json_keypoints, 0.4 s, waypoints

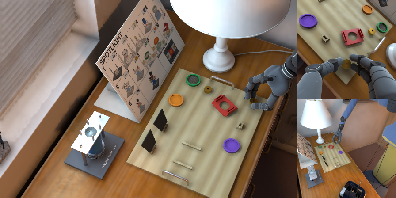R 464 -667 803, 44 18 -88, 62 -77 15, 19, tips 0 -21 176, 15 18 177, -15 23 178. Base. Camera 406 408 2222, 24 -53 -81, -92 -39 -1
{"arm": {"points": [411.6, -687.8, 909.2, 451.9, -651.5, 800.4, 476.0, -681.7, 806.3], "thumb": [0.0, -21.5, 175.7], "index": [15.2, 17.5, 176.6], "middle": [-15.2, 22.6, 177.8]}, "base": [0.0, 0.0, 0.000]}

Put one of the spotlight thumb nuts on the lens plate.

{"arm": {"points": [411.1, -687.5, 925.9, 452.3, -652.3, 817.2, 474.8, -680.5, 822.7], "thumb": [0.0, -19.6, 175.7], "index": [15.2, 18.1, 177.7], "middle": [-15.2, 18.6, 176.8]}}
